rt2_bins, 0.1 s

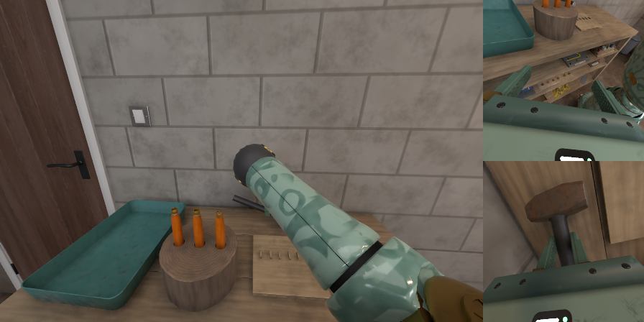R 516 -612 65, -1 -14 -99, -52 85 -11, 25. L 470 164 147, 1 -91 -42, -100 1 -3, 110. Base. Head -48 19. Camera 178 -70 504, 63 -70 -32, -74 -67 0

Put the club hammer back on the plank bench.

0 129 123 120 122 127 133 255 128 128 128 128 128 128 0 128 128 128 128 128
